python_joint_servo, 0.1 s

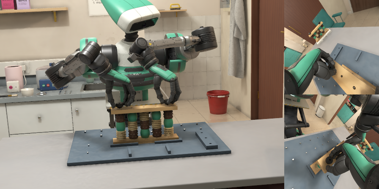R joints 92 23 -56 61 105 -103 -72, 563 -88 167, 0 1 -100, -43 90 1, 32, tips 15 23 125, 21 70 125, 4 70 125, -13 71 122, -28 73 109. L joints 118 18 -99 85 75 -111 122, 567 84 165, -1 2 -100, -47 -88 -1, 15, tips 15 -31 124, 21 -57 123, 4 -65 126, -13 -57 122, -28 -59 109. Torso joints 190. Base. Camera 1998 -119 490, -98 8 -20, 9 99 -5
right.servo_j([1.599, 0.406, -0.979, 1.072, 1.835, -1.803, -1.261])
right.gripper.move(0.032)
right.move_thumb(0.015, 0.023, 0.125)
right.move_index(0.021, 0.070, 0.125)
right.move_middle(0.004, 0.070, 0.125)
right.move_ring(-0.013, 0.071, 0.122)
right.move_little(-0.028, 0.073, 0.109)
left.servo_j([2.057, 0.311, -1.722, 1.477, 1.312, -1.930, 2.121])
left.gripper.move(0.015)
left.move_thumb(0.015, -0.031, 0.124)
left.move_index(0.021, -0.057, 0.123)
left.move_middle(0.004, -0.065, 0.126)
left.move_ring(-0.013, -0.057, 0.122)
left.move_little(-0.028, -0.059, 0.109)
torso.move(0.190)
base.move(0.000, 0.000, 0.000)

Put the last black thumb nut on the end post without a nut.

right.servo_j([1.628, 0.353, -0.996, 0.985, 1.838, -1.876, -1.390])
right.move_thumb(0.015, 0.023, 0.124)
right.move_little(-0.028, 0.074, 0.109)
left.servo_j([2.101, 0.242, -1.800, 1.363, 1.441, -1.964, 2.263])
left.gripper.move(0.000)
left.move_thumb(0.017, -0.039, 0.122)
left.move_index(0.021, -0.059, 0.124)
left.move_middle(0.004, -0.060, 0.124)
torso.move(0.189)
